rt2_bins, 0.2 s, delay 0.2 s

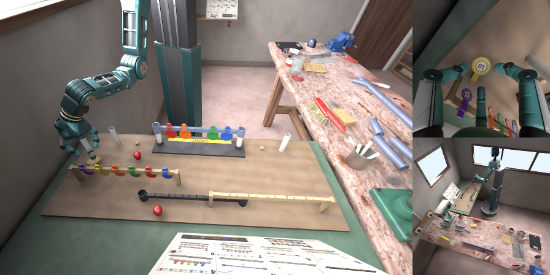R 536 26 71, 6 6 -100, -72 69 0, 57, tips 0 -37 152, 32 19 152, -32 19 153. Base. Camera 722 643 612, -62 -34 -71, -49 87 1

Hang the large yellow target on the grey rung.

0 129 129 118 128 129 126 156 128 128 128 128 128 128 128 128 128 128 128 128
